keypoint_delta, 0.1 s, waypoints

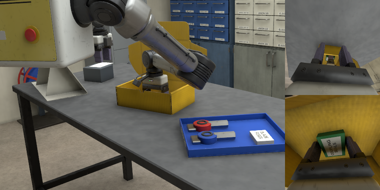R 25 466 1503, 0 100 0, -81 1 59, 75. L -193 303 1628, 0 100 0, 59 0 81, 42. Base. Camera 484, -2 28 96, 100 7 0

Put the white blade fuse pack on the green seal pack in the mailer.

R501500501499500500499500499 L500501501 B500500501
